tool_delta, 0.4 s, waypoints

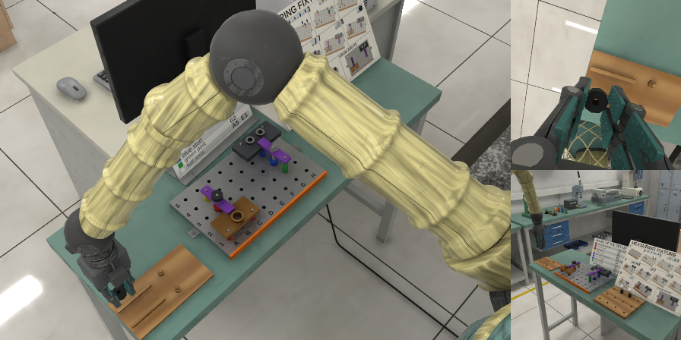R -314 1083 530, -1 100 0, 70 0 72, 25. Camera 1212, -2 79 61, 100 3 0

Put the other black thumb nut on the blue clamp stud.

R500500488500499500475
